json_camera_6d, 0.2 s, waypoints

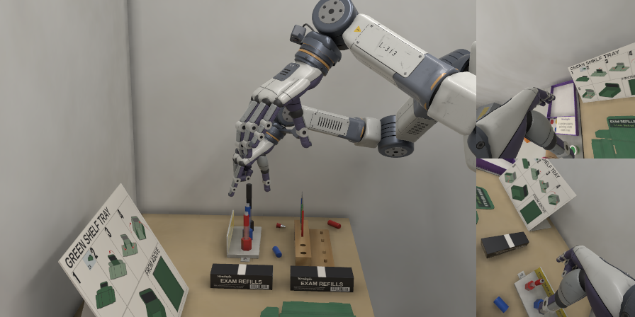R 30 80 1695, -3 95 30, -91 10 -41, 61, tips 15 -5 125, 15 99 126, 6 43 74, -10 40 65, -21 39 59. L 60 -23 1066, 0 96 27, 92 -11 38, 96, tips 15 12 123, 21 -106 124, 4 -106 125, -13 -107 122, -28 -104 102. Base. Camera 718, 0 -96 -27
{"right": {"position": [0.030, 0.080, 1.695], "rotation": [0.417, 0.281, -0.864, -0.908, 0.100, -0.406], "gripper": 0.061, "thumb": [0.015, -0.005, 0.125], "index": [0.015, 0.099, 0.126], "middle": [0.006, 0.043, 0.074], "ring": [-0.010, 0.040, 0.065], "little": [-0.021, 0.039, 0.059]}, "left": {"position": [0.060, -0.023, 1.066], "rotation": [-0.397, -0.248, 0.884, 0.918, -0.111, 0.382], "gripper": 0.096, "thumb": [0.015, 0.012, 0.123], "index": [0.021, -0.106, 0.124], "middle": [0.004, -0.106, 0.125], "ring": [-0.013, -0.107, 0.122], "little": [-0.028, -0.104, 0.102]}, "base": [0.000, 0.000, 0.000]}

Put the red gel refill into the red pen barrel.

{"right": {"position": [0.057, 0.083, 1.702], "rotation": [0.377, 0.281, -0.883, -0.926, 0.095, -0.366], "gripper": 0.047, "thumb": [0.015, 0.005, 0.124], "index": [0.015, 0.090, 0.125], "middle": [0.006, 0.043, 0.074], "ring": [-0.010, 0.040, 0.067], "little": [-0.021, 0.039, 0.059]}, "left": {"position": [0.060, -0.023, 1.066], "rotation": [-0.397, -0.248, 0.884, 0.918, -0.110, 0.381], "gripper": 0.096, "thumb": [0.015, 0.012, 0.123], "index": [0.021, -0.106, 0.124], "middle": [0.004, -0.106, 0.125], "ring": [-0.013, -0.107, 0.122], "little": [-0.028, -0.104, 0.102]}, "base": [0.000, 0.000, 0.000]}
